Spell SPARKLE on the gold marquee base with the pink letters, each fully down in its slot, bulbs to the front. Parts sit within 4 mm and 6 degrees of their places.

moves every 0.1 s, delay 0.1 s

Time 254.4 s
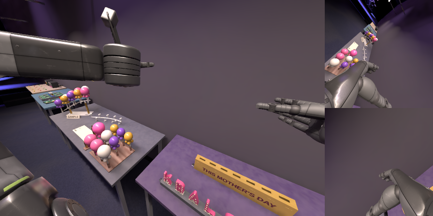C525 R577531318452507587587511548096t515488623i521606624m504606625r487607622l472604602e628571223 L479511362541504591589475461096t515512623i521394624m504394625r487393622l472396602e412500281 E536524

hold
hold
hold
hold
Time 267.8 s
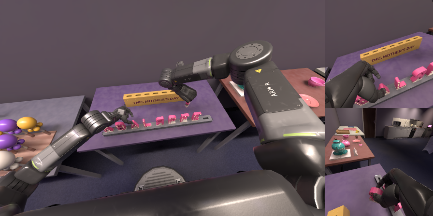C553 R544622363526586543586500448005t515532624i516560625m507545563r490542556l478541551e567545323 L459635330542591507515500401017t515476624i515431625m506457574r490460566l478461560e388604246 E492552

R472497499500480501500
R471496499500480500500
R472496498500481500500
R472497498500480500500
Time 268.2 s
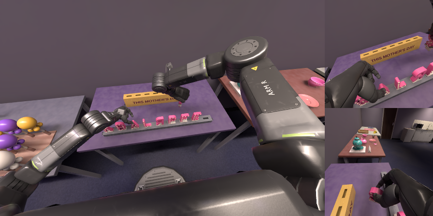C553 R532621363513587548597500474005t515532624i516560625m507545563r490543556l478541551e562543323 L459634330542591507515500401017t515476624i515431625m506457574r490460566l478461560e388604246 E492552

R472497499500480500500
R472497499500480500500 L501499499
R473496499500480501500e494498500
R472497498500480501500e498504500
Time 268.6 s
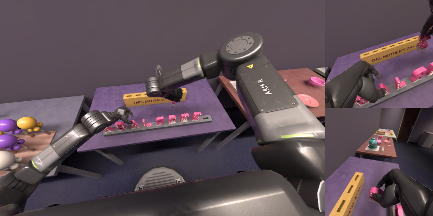C553 R519621363500587550600499501005t515532624i516560625m507545563r490543556l478541551e557541323 L459635330542591507515500401017t515476624i515431625m506457574r490460566l478461560e388604246 E492552

R472497498500480500500e497503500
R472497499500480500500e496502500
R472496500501480500500e500506501 Le500500500
R473497499501480501500t502511497l500501500e501507501
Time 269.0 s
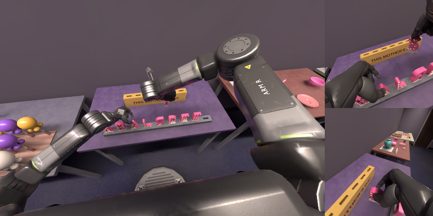C553 R507620363486587548596500529005t515532624i516560625m507545563r490543556l478541551e556542323 L459635330542591507515500401017t515476624i515431625m506457574r490460566l478461560e388604246 E492552

R473497499500480501500
R473496500500480500500
R472495500500480500500
R472497500500480500500
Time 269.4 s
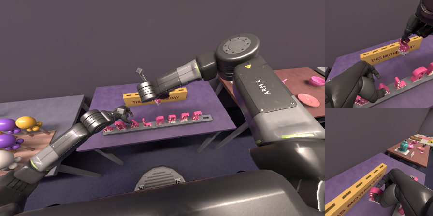C554 R495618363473587542584500555005t516532624i516560626m507545563r490543556l478542551e555541323 L459633330542590507515500401017t515476624i515431625m506457574r490460566l478461560e388604246 E492552

R472497500500480501500
R472496501501480501500
R472496501501480500500
R472497502500480500500
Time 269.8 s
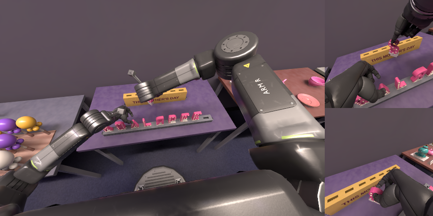C554 R483617363462587533565500576005t516532624i516560626m507545563r490543556l478542551e554540323 L459633330542591507515500401017t515476624i515431625m506457574r490460566l478461560e388604246 E492552

R472497502500480500500
R472496502500480501500
R472496503500480501500
R472496504500480501500
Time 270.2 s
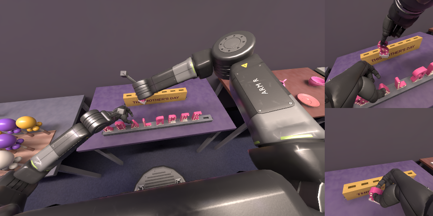C554 R470616364455587521542500591005t516532624i516560626m507545563r490543556l478542551e552540323 L459634330542591507515500401017t515476624i515431625m506457574r490460566l478461560e388604246 E492552

R472496505500480500500e491498500
R473496507500481500500e492502499
R472496509500481500500e493511500
R471498513500481501500e487514500
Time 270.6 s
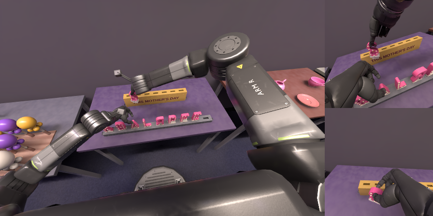C553 R458616366451587507515500599005t516532624i516560626m507545563r490543556l478542551e548542323 L459634330542591507515500401017t515476624i515431625m506457574r490460566l478461560e388604246 E492552

R470497521500481501500e480512498
R476498533501485501500e476517497
R484500542501490501500e477530496
R493504536e481534496
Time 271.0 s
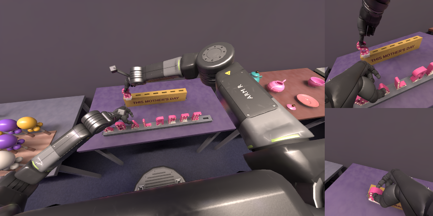C553 R446616374451587495489500599005t516532624i516560626m507545563r490543556l478542551e541548322 L459635330542591507515500401017t515476624i515431625m506457574r490460566l478461560e388604246 E492552

R499509524500499500500e486531495
R501506511500500500500
hold
R501499499
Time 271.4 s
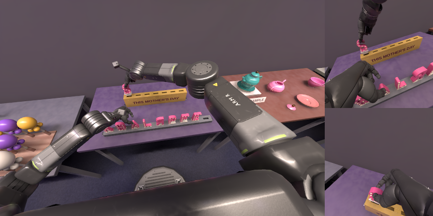C553 R444618385451587493485500599005t516532624i516560626m507545563r490543556l478542551e536559320 L459635330542591507515500401017t515476624i515431625m506457574r490460566l478461560e388605246 E492552

hold
hold
hold
hold
R502498499
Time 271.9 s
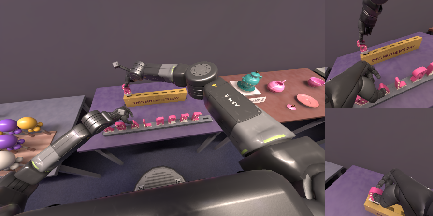C553 R444619385451587493485500599005t516532624i516560626m507545563r490543556l478542551e536559320 L459635330542591507515500401017t515476624i515431625m506457574r490460566l478461560e388605246 E492552

hold
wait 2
R501499499
R502500498501501500500
R503502496501502501500e505503501
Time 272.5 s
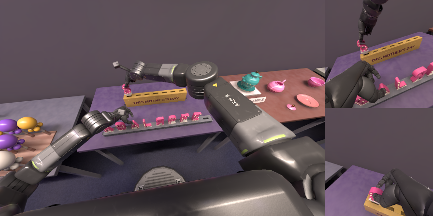C553 R444618385451587493485500599005t516532624i516560626m507545563r490543556l478542551e536559320 L459635330542591507515500401017t515476624i515431625m506457574r490460566l478461560e388605246 E492552

R503503497e504507501
R502504498e501509500
R502504499e501509499
R501503499501500500500e500509499
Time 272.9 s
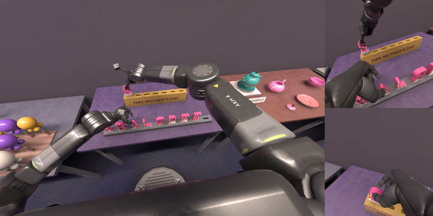C553 R445620384450586494487499599005t516532624i516560626m507545563r490543556l478542551e537561321 L459635330542591507515500401017t515476624i515431625m506457574r490460566l478461560e388605246 E492552

R501504499e499509499
R501504499e499509499
R502504499e500509499
R502504499e499509499
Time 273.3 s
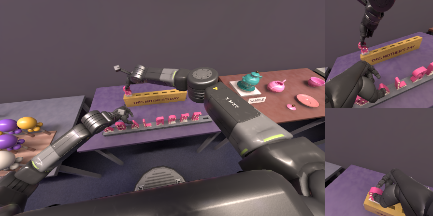C553 R445622384450586495487498599005t516532624i516560626m507545563r490543556l478542551e537564320 L459635330542591507515500401017t515476624i515431625m506457574r490460566l478461560e388604246 E492552

R501504499e498508498
R501504499e498508498
hold
hold
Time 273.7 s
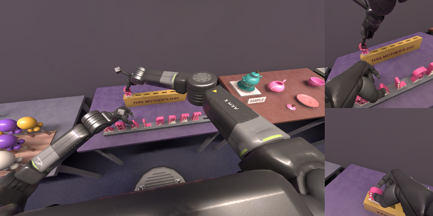C553 R445624384450587495487498599005t516532624i516560626m507545563r490543556l478542551e537568320 L459635330542591507515500401017t515476624i515431625m506457574r490460566l478461560e388604246 E492552

hold
Rt502508498i501492498
R501498499t500503499i500497499e500504499
Rt500499500i500501500e500506499
R501496499t500499500i500501500
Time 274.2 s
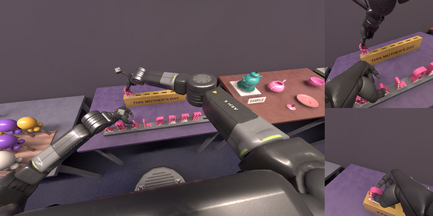C553 R445624384450586495487498599006t516532624i516561626m507545563r490543556l478542551e538568319 L459635330542591507515500401017t515476624i515431625m506457574r490460566l478461560e388605246 E492552

R502491499t500498500i500502500
R504484498t500498500i500502500
R515479490t500494500i500506500m500500502r500499501l500499501
R529477482t500494500i500507500m500500504r500500503
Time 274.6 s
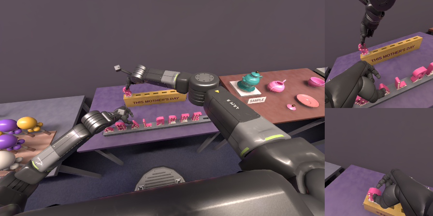C553 R446621384450586495487498599010t516529624i516563626m507545563r490543556l478542551e539568320 L459635330542590507515500401017t515476624i515431625m506457574r490460566l478461560e388604246 E492552

R542485476i499506500m500499504r500499505l501498505e557494507
R548496471499499500500m500500506r500497505l501499504e560501502
R551503469m500500506r500498506l501499506
R551505469m500499506r500500503
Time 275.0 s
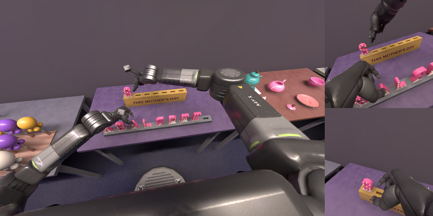C553 R462616374450586495487498599018t516524624i515570626m507544569r490541561l478540555e559565323 L459635330542590507515500401017t515476624i515431625m506457574r490460566l478461560e388604246 E492552

R550506468t499500500r500501503l501499504
R550507468499499500500m499500502r500500502l500500502
R551507468l500500501
R552507468
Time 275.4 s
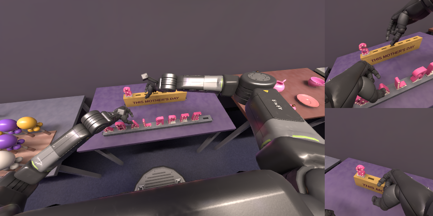C553 R482618362450586495487498599018t515524624i515570626m506543573r490541565l479539559e582566319 L459635330542590507515500401017t515476624i515431625m506457574r490460566l478461560e388604246 E492552

R551507468499499500500m500500501r500499501
R550507469
R549510469
R548514470499499499500
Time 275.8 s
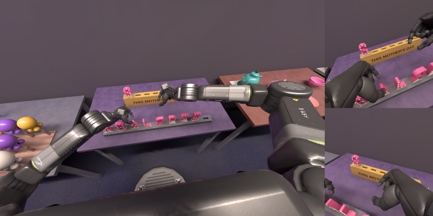C553 R502622350450586494486499599018t515524624i515571626m506543574r490540566l478539559e602567309 L459635330542591507515500401017t515476624i515431625m506457574r490460566l478461560e387604246 E492552

R543520474
R535525478
R521526486
R509521494
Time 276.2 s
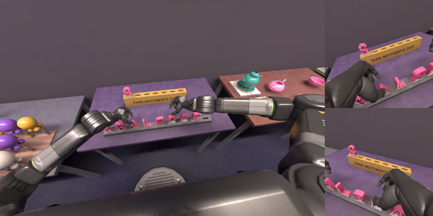C553 R518630340451587493485500599018t515524624i515571626m506543574r490540566l478539559e617569296 L459634330542591507515500401017t515476624i515431625m506457574r490460566l478461560e387604246 E492552

R502512499e499502500
hold
hold
hold
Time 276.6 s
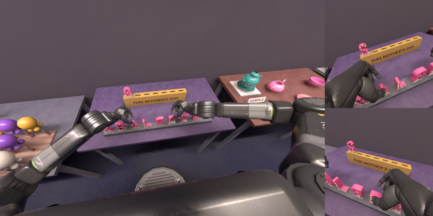C553 R519635339451587493485500599018t515524624i515571626m506543574r490540566l478539559e618570294 L459635330542591507515500401017t515476624i515431625m506457574r490460566l478461560e387604246 E492552

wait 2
R499499500
R498499500
hold
R499500500
